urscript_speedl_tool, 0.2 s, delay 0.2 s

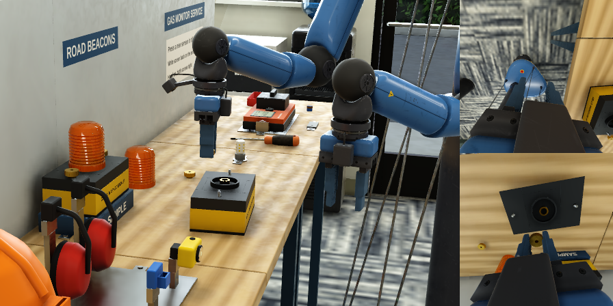R -34 434 1566, 0 100 0, -11 0 -99, 26. L 223 454 1317, 1 100 0, -91 0 41, 43. Base. Camera 1426, 1 27 96, 100 -3 0

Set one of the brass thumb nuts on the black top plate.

speedl(in_tool([-0.003, 0.177, -0.038, -0.03, 0.01, -1.32]), a=5) # right
rq_move(255) # right
speedl(in_tool([0.000, 0.000, 0.000, 0.00, 0.00, 0.00]), a=5) # left
rq_move(139) # left
set_base([0.000, 0.000, 0.00])
